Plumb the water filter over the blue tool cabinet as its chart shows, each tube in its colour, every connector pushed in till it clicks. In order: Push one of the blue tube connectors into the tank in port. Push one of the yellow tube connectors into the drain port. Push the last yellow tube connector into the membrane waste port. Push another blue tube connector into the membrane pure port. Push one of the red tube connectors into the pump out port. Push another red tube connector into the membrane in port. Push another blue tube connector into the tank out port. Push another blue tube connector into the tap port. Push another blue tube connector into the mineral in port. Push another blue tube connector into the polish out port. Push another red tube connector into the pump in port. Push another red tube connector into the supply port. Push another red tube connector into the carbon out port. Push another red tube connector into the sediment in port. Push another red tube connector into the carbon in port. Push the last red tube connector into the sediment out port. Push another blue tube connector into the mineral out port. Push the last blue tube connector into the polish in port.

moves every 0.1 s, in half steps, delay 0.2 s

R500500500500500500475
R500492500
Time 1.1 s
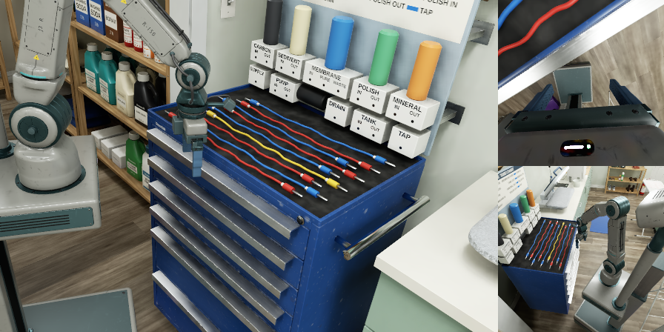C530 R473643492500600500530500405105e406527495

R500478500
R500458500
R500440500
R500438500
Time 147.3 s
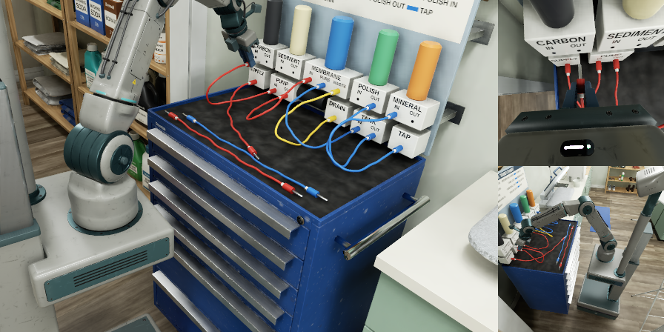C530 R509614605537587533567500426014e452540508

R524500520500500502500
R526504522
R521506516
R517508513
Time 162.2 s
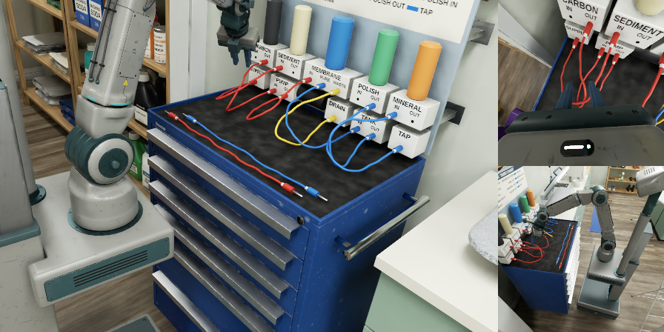C530 R499608582514587548596500473029e447529481

R433506463500462502500
R435514465500462502500
R437522467500460500500
R439534469500460500500
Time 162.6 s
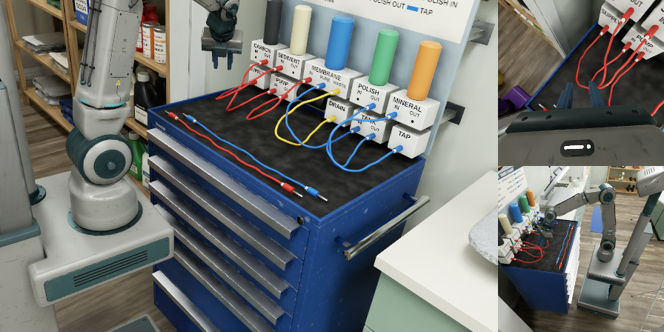C530 R484609574500587550600500501029e441527474

R444542470500462500500
R446548472500462500500
R446548472500460500500
R446548470498460502500
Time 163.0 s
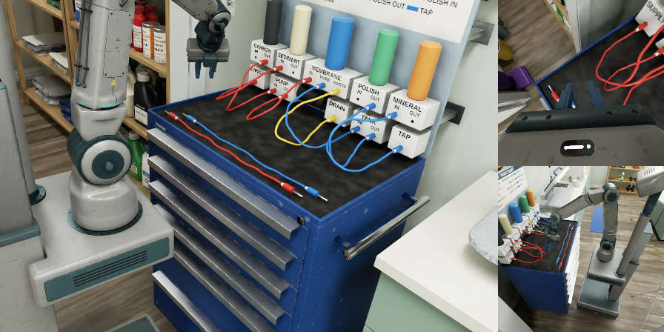C530 R470618567485587548595499532029e439526472

R446548472498462502500
R448546474500464500500
R452540476500466500500
R462530481500474500500
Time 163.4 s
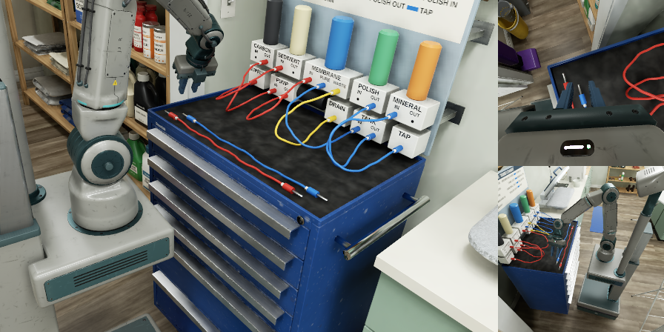C530 R460627562473587542584500554029e441527474

R477520488500484500500
R490510495500492500500
hold
R500500500
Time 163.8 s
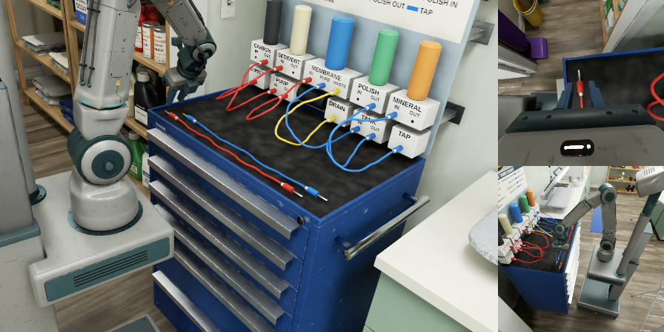C530 R453633559467587537574500567029e442527475

hold
hold
R502510500
R502522498
R502534498
